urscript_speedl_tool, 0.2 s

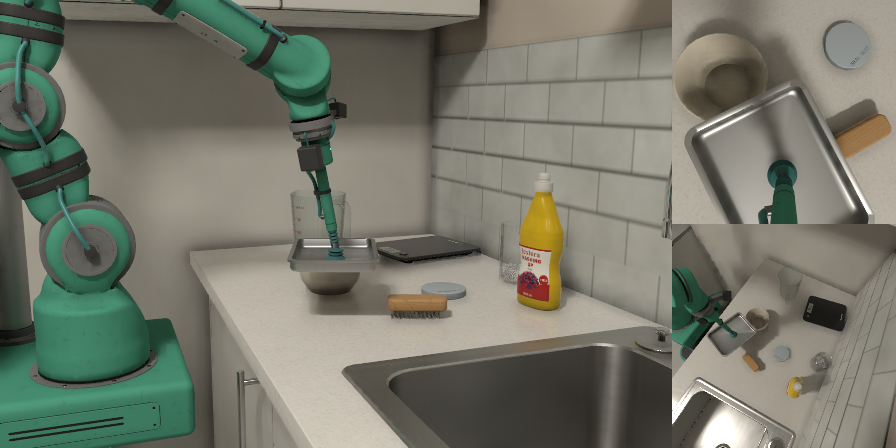R 3 258 1097, 18 98 11, 94 -13 -32, 0. Camera 345, 0 18 98, 100 0 0

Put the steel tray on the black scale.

speedl(in_tool([0.236, 0.048, 0.022, 0.04, 0.03, -0.26]), a=5)
rq_move(255)
